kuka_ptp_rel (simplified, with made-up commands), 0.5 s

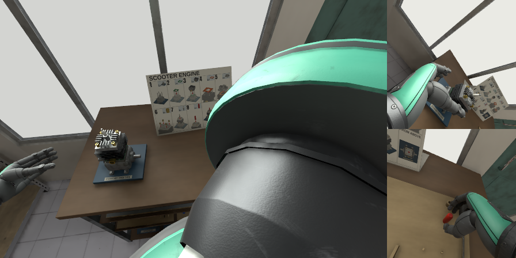R joints -39 9 79 83 70 -57 -28, -17 -677 52, 22 13 -97, 53 -85 1, 35, tips 15 22 124, 24 72 125, 6 72 125, -10 41 66, -21 39 59. L joints 33 12 -25 64 89 -53 28, 563 -23 216, -23 -97 -12, -92 17 35, 96, tips 15 12 123, 21 -106 124, 4 -106 125, -13 -107 122, -28 -104 102. Torso joints 445. Base. Head -54 48. Camera 47 -64 643, 39 -55 -74, -81 -58 0

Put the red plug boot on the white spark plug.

R: PTP_REL {A1 0.06, A2 0.29, A3 0.02, A4 -0.43, A5 0.08, A6 0.02, A7 -0.17}
R: GRIP(18.2)
R: SET_thumb({thumb_x 0.1, thumb_y 6.6, thumb_z 0.0})
R: SET_index({index_x 0.0, index_y -6.2, index_z 0.0})
R: SET_middle({middle_x 0.0, middle_y -7.8, middle_z 0.0})
